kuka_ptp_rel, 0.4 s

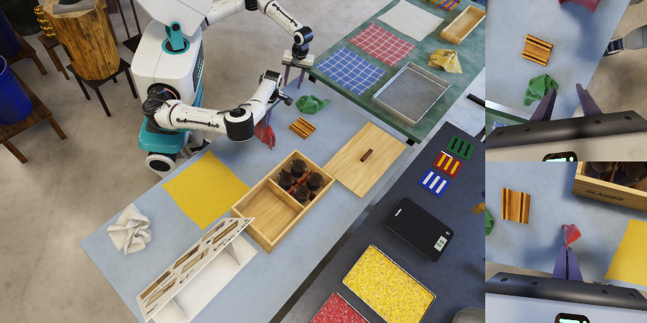R joints 108 21 -108 101 -75 76 111, 426 -55 133, 0 0 -100, -57 -82 0, 3. L joints 105 31 -106 79 105 -85 -53, 539 182 158, 0 0 -100, -99 15 0, 52. Torso joints 370. Base. Camera 374 -951 1211, -2 54 -84, 100 9 4

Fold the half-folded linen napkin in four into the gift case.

R: PTP_REL {A1 3.48, A2 2.94, A3 2.74, A4 1.18, A5 2.71, A6 4.32, A7 -6.53}
R: GRIP(0.0)
L: PTP_REL {A1 0.01, A2 0.03, A3 0.00, A4 0.05, A5 0.00, A6 0.01, A7 0.02}
